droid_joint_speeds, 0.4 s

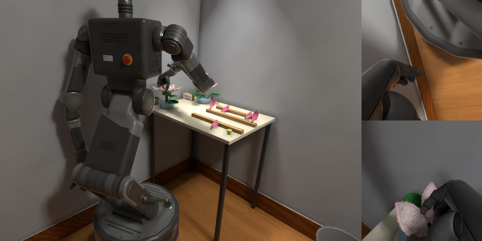R joints 45 17 -49 91 70 -78 -27, 415 25 908, -14 5 -99, 16 99 2, 22, tips 16 21 124, 15 72 125, 6 45 63, -10 43 56, -22 42 51. L joints -23 13 -29 32 -13 -13 43, -154 289 415, -67 10 -73, -74 -3 67, 96, tips 15 12 123, 21 -106 124, 4 -106 125, -13 -107 122, -28 -104 102. Torso joints 353. Base. Camera -910 -615 1256, 87 33 -36, 37 -93 3

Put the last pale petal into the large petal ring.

[-0.01, 0.00, -0.02, -0.03, 0.01, 0.01, -0.13, 0.92, 0.000, 0.000, 0.000, 0.000, 0.000, 0.000, 0.000, 0.000, 0.000, 0.000, 0.000, 0.000, 0.000, 0.000, 0.000, 0.00, 0.00, 0.00, 0.00, 0.00, 0.00, 0.00, 0.00, 0.000, 0.000, 0.000, 0.000, 0.000, 0.000, 0.000, 0.000, 0.000, 0.000, 0.000, 0.000, 0.000, 0.000, 0.000, 0.000, 0.000, 0.000, 0.000]
